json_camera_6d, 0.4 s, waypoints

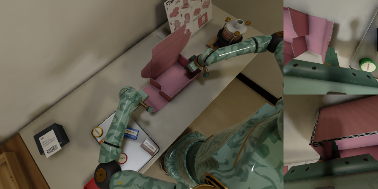R 292 -179 936, -24 3 97, -73 65 -20, 10. L 1 48 797, 25 18 95, -71 70 5, 0. Base. Camera 827, -3 -39 -92
{"right": {"position": [0.292, -0.179, 0.936], "rotation": [0.636, 0.761, 0.131, -0.733, 0.648, -0.205], "gripper": 0.010}, "left": {"position": [0.001, 0.048, 0.797], "rotation": [0.660, 0.688, -0.302, -0.710, 0.703, 0.050], "gripper": 0.000}, "base": [0.000, 0.000, 0.000]}

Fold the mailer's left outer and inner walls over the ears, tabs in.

{"right": {"position": [0.293, -0.177, 0.944], "rotation": [0.645, 0.753, 0.133, -0.731, 0.658, -0.180], "gripper": 0.008}, "left": {"position": [0.019, 0.033, 0.798], "rotation": [0.658, 0.690, -0.302, -0.703, 0.706, 0.083], "gripper": 0.000}, "base": [0.000, 0.000, 0.000]}
